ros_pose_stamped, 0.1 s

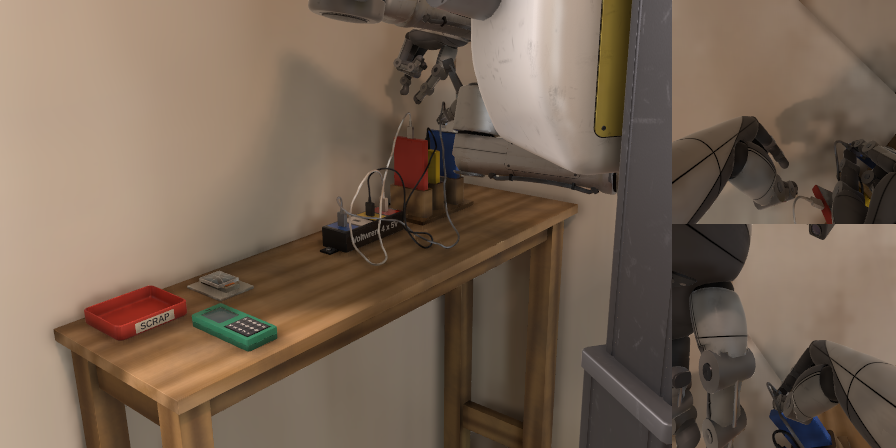R 801 -74 168, 85 35 -38, 40 -91 6, 0, tips 17 43 134, 17 60 136, 7 48 68, -11 47 60. L 769 1 230, 10 42 -90, -87 -40 -28, 10, tips 15 -32 134, 17 -69 136, 7 -47 80, -11 -44 71. Base. Camera -574 415 449, 93 -18 -31, -21 -98 -4
right_pose: {position: {x: 0.8013, y: -0.0740, z: 0.1679}, orientation: {x: -0.810, y: -0.189, z: -0.548, w: 0.088}}
right_gripper: {position: 0.0000}
right_thumb: {thumb_x: 0.0174, thumb_y: 0.0435, thumb_z: 0.1338}
right_index: {index_x: 0.0173, index_y: 0.0596, index_z: 0.1364}
right_middle: {middle_x: 0.0073, middle_y: 0.0482, middle_z: 0.0677}
right_ring: {ring_x: -0.0109, ring_y: 0.0471, ring_z: 0.0601}
left_pose: {position: {x: 0.7694, y: 0.0012, z: 0.2295}, orientation: {x: -0.833, y: 0.507, z: 0.070, w: 0.209}}
left_gripper: {position: 0.0104}
left_thumb: {thumb_x: 0.0154, thumb_y: -0.0317, thumb_z: 0.1345}
left_index: {index_x: 0.0166, index_y: -0.0693, index_z: 0.1356}
left_middle: {middle_x: 0.0068, middle_y: -0.0473, middle_z: 0.0802}
left_ring: {ring_x: -0.0107, ring_y: -0.0438, ring_z: 0.0712}
base: {forward: 0.0000, left: 0.0000, turn_left: 0.000}

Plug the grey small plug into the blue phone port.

right_pose: {position: {x: 0.8014, y: -0.0745, z: 0.1649}, orientation: {x: -0.811, y: -0.199, z: -0.543, w: 0.083}}
right_thumb: {thumb_x: 0.0214, thumb_y: 0.0754, thumb_z: 0.1178}
right_index: {index_x: 0.0250, index_y: 0.0231, index_z: 0.1169}
right_middle: {middle_x: 0.0072, middle_y: 0.0478, middle_z: 0.0682}
right_ring: {ring_x: -0.0109, ring_y: 0.0465, ring_z: 0.0602}
left_pose: {position: {x: 0.7696, y: 0.0010, z: 0.2293}, orientation: {x: -0.833, y: 0.507, z: 0.070, w: 0.209}}
left_gripper: {position: 0.0106}
left_thumb: {thumb_x: 0.0156, thumb_y: -0.0311, thumb_z: 0.1345}
left_index: {index_x: 0.0167, index_y: -0.0690, index_z: 0.1355}
left_middle: {middle_x: 0.0067, middle_y: -0.0474, middle_z: 0.0804}
left_ring: {ring_x: -0.0108, ring_y: -0.0438, ring_z: 0.0713}
base: {forward: 0.0001, left: 0.0000, turn_left: 0.000}
